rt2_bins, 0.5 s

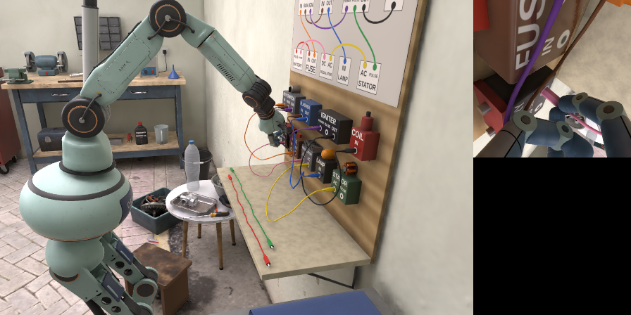R 608 149 139, 44 43 -79, -89 10 -44, 21, tips 0 28 101, 8 12 144, -7 11 144. Base. Camera 329 -1035 547, 9 92 -37, 100 -9 1

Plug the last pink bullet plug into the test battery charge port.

0 121 128 127 128 128 128 250 128 128 129 128 128 128 128 129 128 128 128 128
